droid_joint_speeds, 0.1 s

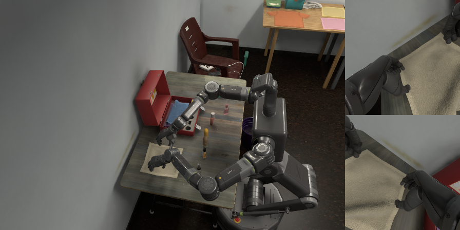R joints 94 9 -107 69 58 -53 77, 637 25 783, -1 10 -100, 100 3 -1, 47, tips 15 16 124, 21 78 125, 4 78 125, -13 79 121, -27 80 110. L joints 78 42 -81 85 51 -56 55, 631 207 785, 0 -10 -99, -100 -3 0, 47, tips 15 -16 124, 21 -78 125, 4 -78 125, -13 -78 122, -27 -81 109. Torso joints 215. Base. Camera 248 1167 2257, 19 -68 -71, -97 -23 -4

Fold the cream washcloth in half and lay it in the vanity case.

[-0.15, -0.05, -0.07, -0.12, -0.11, 0.12, 0.06, 0.51, 0.000, 0.000, 0.000, 0.000, 0.000, 0.000, 0.000, 0.000, 0.000, 0.000, 0.000, 0.000, 0.000, 0.000, 0.000, -0.01, -0.03, -0.29, -0.11, -0.07, 0.26, 0.16, 0.51, 0.000, 0.000, 0.000, 0.000, 0.000, 0.000, 0.000, 0.000, 0.000, 0.000, 0.000, 0.000, 0.000, 0.000, 0.000, 0.006, 0.000, 0.000, 0.00]
